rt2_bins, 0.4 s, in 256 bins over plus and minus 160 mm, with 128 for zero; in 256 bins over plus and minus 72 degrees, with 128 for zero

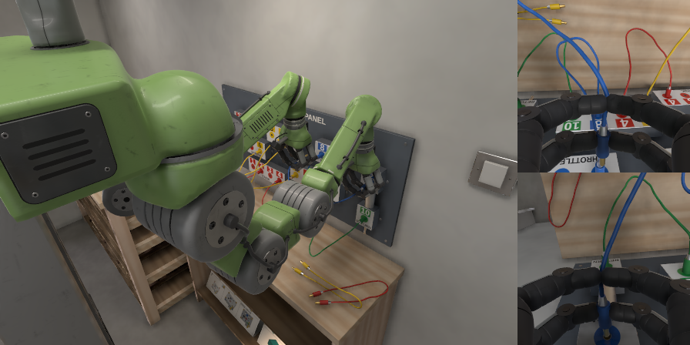R 639 -101 274, 12 -2 -99, 6 100 -1, 0, tips 19 -9 130, 18 5 129, -18 11 131, -18 -12 132. L 564 79 326, 17 10 -98, 0 99 10, 0, tips 19 7 130, 18 -4 130, -18 -11 130, -18 11 130. Base. Camera -51 -495 805, 54 67 -51, 76 -65 -6

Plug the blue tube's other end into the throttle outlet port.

0 132 128 132 128 128 128 255 128 128 128 128 128 128 128 128 128 128 128 128 128 128 128 128 128 128 255 128 128 128 128 128 128 128 128 128 128 128 128 128 128 128
